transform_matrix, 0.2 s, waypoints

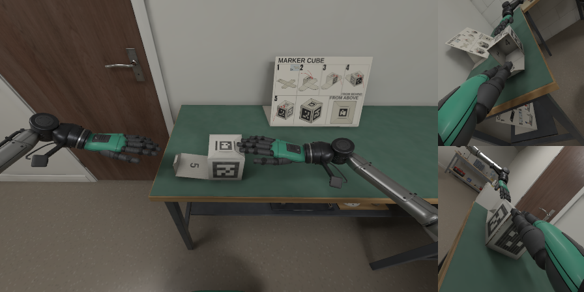R 495 -136 846, 14 54 -83, 19 81 56, 30, tips 55 104 74, 27 144 97, 5 154 102, -18 145 97, -40 123 85. L 496 289 853, 5 -24 -97, -20 95 -24, 29, tips 58 -103 74, 27 -144 97, 4 -152 104, -17 -141 101, -40 -122 87. Base. Head 0 34. Camera 161 0 1258, 72 0 -69, 0 -100 0
right matrix: -0.972 0.191 0.137 0.495 0.235 0.808 0.540 -0.136 -0.007 0.557 -0.831 0.846; gripper: 0.030; thumb: 0.055 0.104 0.074; index: 0.027 0.144 0.097; middle: 0.005 0.154 0.102; ring: -0.018 0.145 0.097; little: -0.040 0.123 0.085
left matrix: -0.978 -0.205 0.047 0.496 -0.210 0.948 -0.237 0.289 0.004 -0.242 -0.970 0.853; gripper: 0.029; thumb: 0.058 -0.103 0.074; index: 0.027 -0.144 0.097; middle: 0.004 -0.152 0.104; ring: -0.017 -0.141 0.101; little: -0.040 -0.122 0.087
base: 0.000 0.000 0.000
head: 0.001 0.592

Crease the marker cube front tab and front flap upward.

right matrix: -0.973 0.197 0.122 0.494 0.232 0.840 0.490 -0.136 -0.006 0.505 -0.863 0.834; gripper: 0.014; thumb: 0.055 0.104 0.075; index: 0.026 0.127 0.112; middle: 0.004 0.149 0.105; ring: -0.017 0.140 0.103
left matrix: -0.979 -0.199 0.041 0.495 -0.203 0.951 -0.234 0.276 0.007 -0.238 -0.971 0.790; thumb: 0.056 -0.104 0.074; index: 0.027 -0.145 0.096; middle: 0.004 -0.153 0.102; ring: -0.018 -0.144 0.098; little: -0.040 -0.122 0.086
head: 0.003 0.592
